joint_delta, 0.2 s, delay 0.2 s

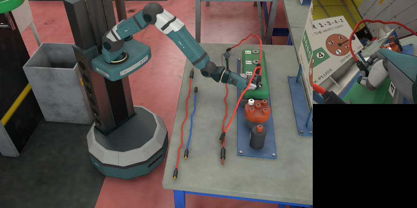R joints -13 46 89 -37 79, 810 210 113, 62 75 -23, 78 -62 7, 5, tips 19 32 107, 19 59 109, 6 45 63. Torso joints 472. Base. Camera 1319 -859 1029, -56 49 -67, 71 70 -8

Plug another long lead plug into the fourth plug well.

R500496502509500495t500523486i505478484m500500500
